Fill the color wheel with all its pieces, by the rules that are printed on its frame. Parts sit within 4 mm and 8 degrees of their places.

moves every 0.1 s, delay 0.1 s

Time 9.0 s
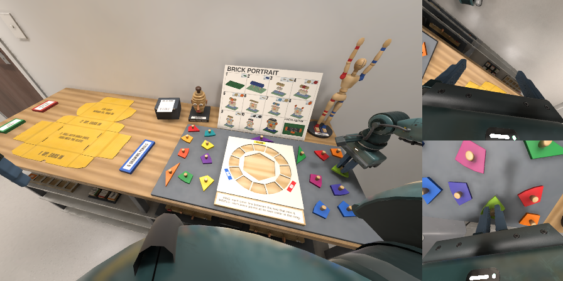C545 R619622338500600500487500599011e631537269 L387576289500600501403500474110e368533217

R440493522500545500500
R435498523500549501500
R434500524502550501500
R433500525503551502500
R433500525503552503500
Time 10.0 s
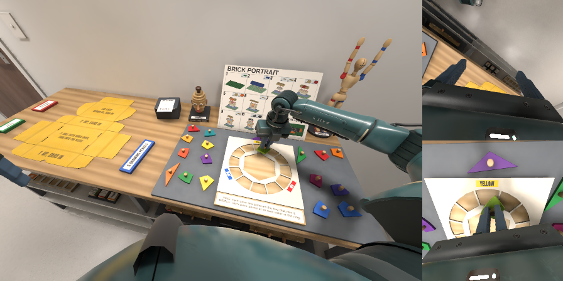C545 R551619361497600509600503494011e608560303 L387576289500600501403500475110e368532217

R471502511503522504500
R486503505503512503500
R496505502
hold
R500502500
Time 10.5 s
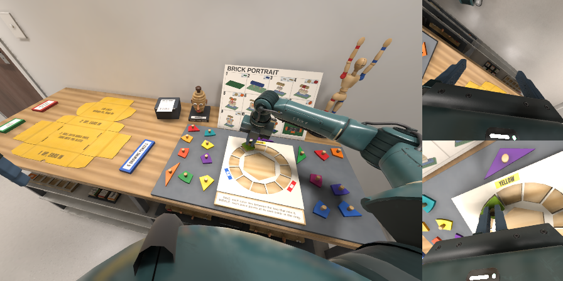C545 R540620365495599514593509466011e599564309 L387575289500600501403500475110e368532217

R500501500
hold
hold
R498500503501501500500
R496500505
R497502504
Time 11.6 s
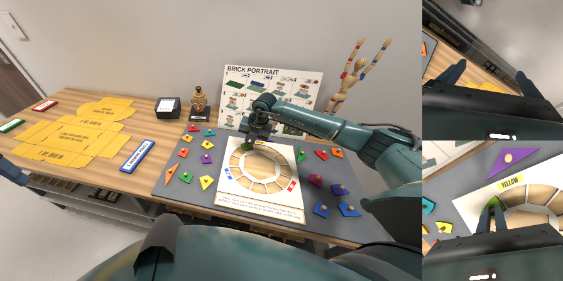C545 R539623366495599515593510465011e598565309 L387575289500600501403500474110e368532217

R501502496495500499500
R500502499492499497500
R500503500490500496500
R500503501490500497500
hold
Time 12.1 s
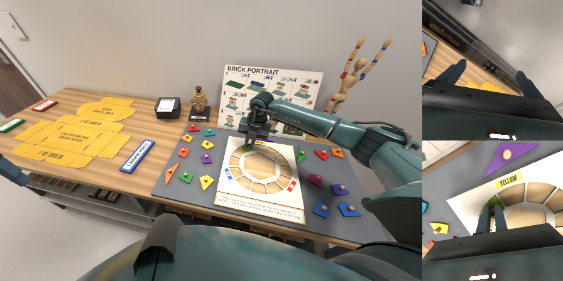C545 R539624365499600505594503465011e594565311 L387575289500600501403500474110e368532217

hold
hold
R500501500500500500510
R500501500500500500507
hold
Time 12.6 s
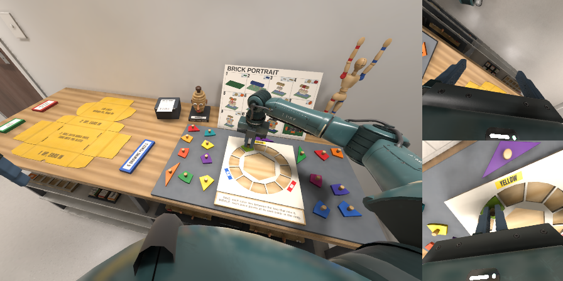C545 R539624366500600500594500465012e592565313 L387575289500600501403500475110e368532217

hold
R500496500500500500510
R500490500
R502484500
R506480499
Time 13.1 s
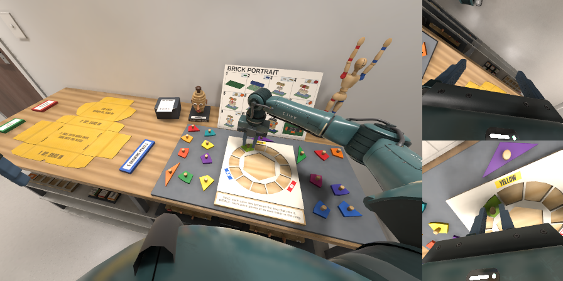C545 R539623366500600500594500465028e592565313 L387575289500600501403500474110e368532217

R517482498500499500500
R533488496500498500500
R550495493
R564499491500497500500
R571501491500496500500
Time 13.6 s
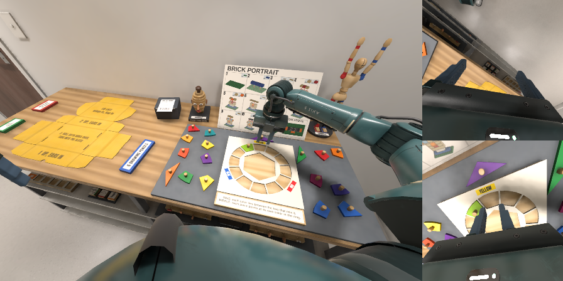C545 R553615364500600500594500466028e602560308 L387575289500600501403500475110e368532217

R573501490500497500500
R567504491499497500500
R557506492
R541509495500498500500
R524510497
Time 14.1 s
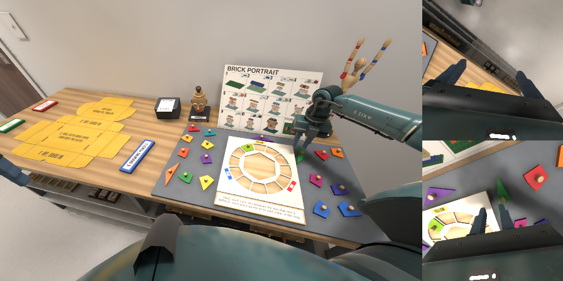C545 R590617360500600500596500472028e619553292 L387575289500600501403500474110e368532217

R511509499
R503505499
R500502500
hold
hold
R500506500
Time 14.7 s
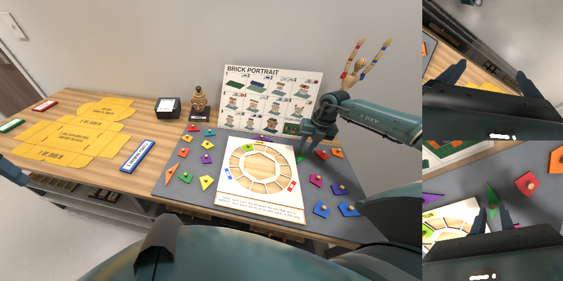C545 R595620359500600500596500473028e621553290 L387575289500600501403500474110e368532217

R500512499
R500516499
R500515500500500500489
R500511500
R500507500
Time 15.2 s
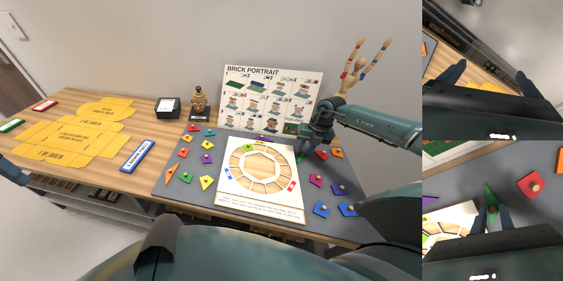C545 R595626359500600500596500473024e620555290 L387575289500600501403500475110e368532217

R500504500
hold
hold
R500499500500500500483
hold
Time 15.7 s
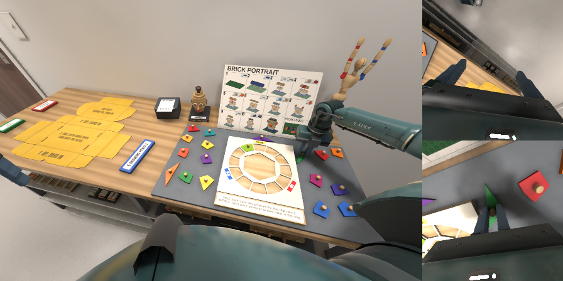C545 R595628359500600500596500473017e620555291 L387575289500600501403500475110e368532217

hold
hold
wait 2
R500494500
R499487500500498500500
R494481499500491500500
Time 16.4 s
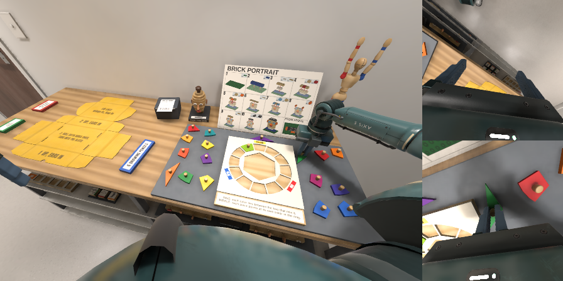C545 R595628359500600500596500473011e620555290 L387575289500600501403500475110e368532217

R488480498500483500500
R479485497500471500500
R472492496500460500500
R466497496500452500500
R464499495500449500500
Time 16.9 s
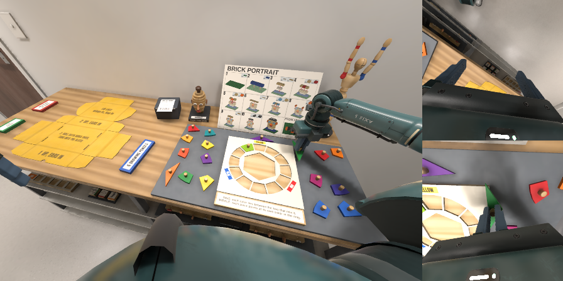C545 R588619358500600500600500505011e620554291 L387575289500600501403500474110e368532217

R463501495500448500500e491503512
R463501495500447500500
R464500495500447500500
R464500494500447500500
R464500494500448500500
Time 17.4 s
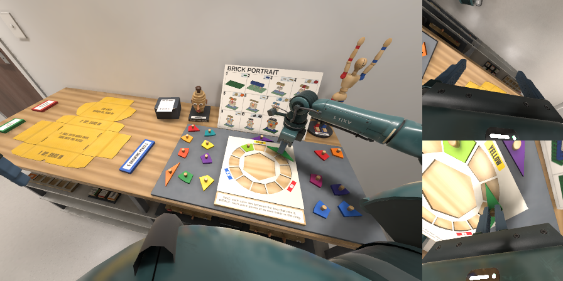C545 R567619355500600500546500589011e615556297 L387575289500600501403500474110e368532217

R463500495499448500500
R463500495499447500500
R464500495500448500500
R467500495500452500500
R470500496500457500500
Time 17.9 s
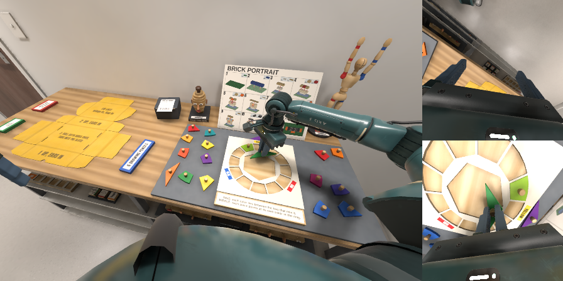C545 R550619352500600500462500592011e606559305 L387575289500600501403500474110e368532217

R479502497500468500500
R487502498500480500500
R494504499500490500500
R498504500
R500504500
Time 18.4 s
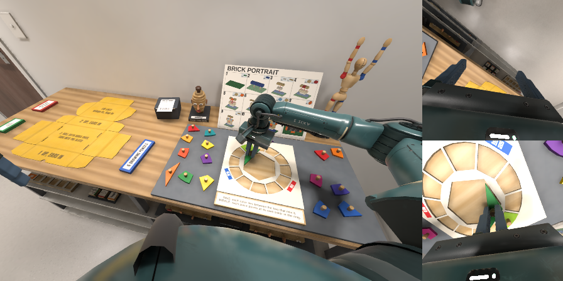C545 R538620350501600500416500554011e601561309 L387575289500600501403500475110e368532217

R500502500
hold
hold
R500501497
R501502495
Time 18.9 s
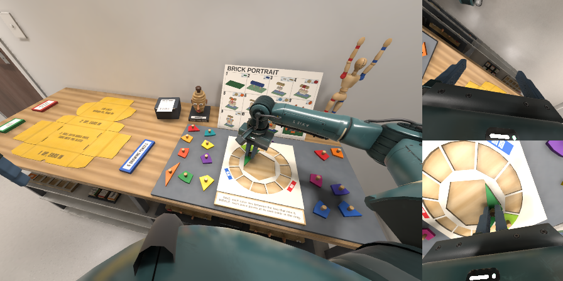C545 R538621350500600500416500554011e600561309 L387575289500600501403500474110e368532217

R501504496499500500500
R501506498
R500507500
R499506501
R498504501
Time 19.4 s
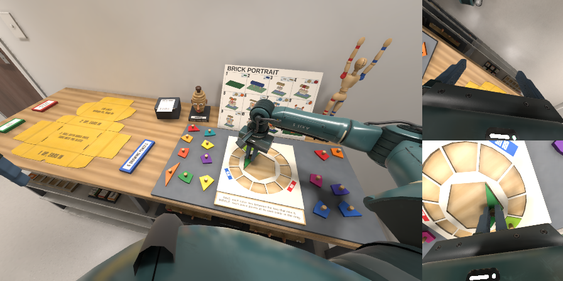C545 R538624348500600499416501554011e601562308 L387575289500600501403500474110e368532217

R497502502
hold
hold
R499500501501500500510
R499500501501500500507
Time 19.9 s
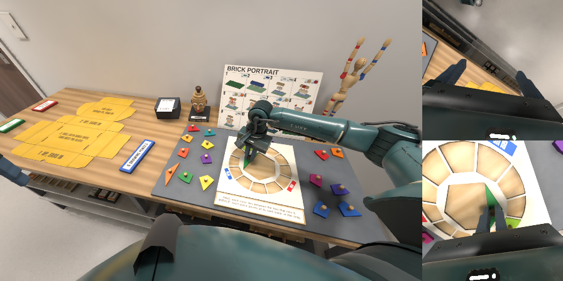C545 R538624349501600499416501554011e600563309 L387575289500600501403500474110e368532217

hold
hold
R500499500500500501510
R500494500
R501489500
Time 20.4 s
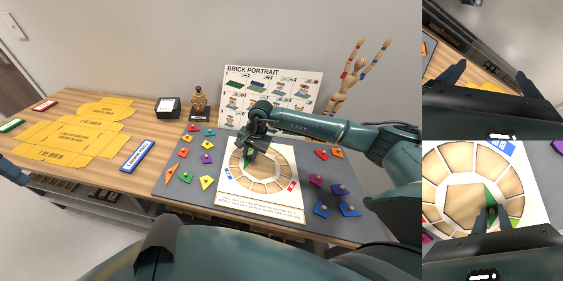C545 R537624349500600500416500554028e600563309 L387575289500600501403500474110e368532217

R502486503500499500500
R505487508500497500500
R513491521500493500500
R521497534500488500500
R528500547500484500500
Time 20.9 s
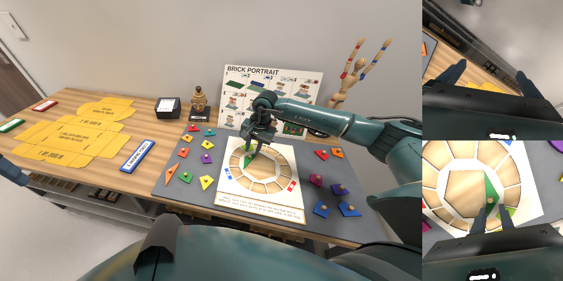C545 R540618353500600500413500550028e601560309 L387575289500600501403500474110e368532217

R532500554500481500500
R531501551500482500500
R526502542501485500500
R517504527501491500500
R509505514501495499500
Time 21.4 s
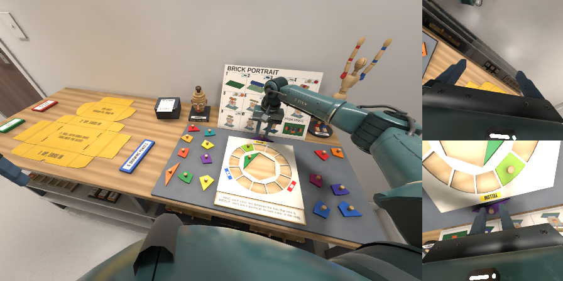C545 R556619380499600500402500520028e593558315 L387575289500600501403500475110e368532217

R503504505
R500502502
hold
hold
hold
R501506499
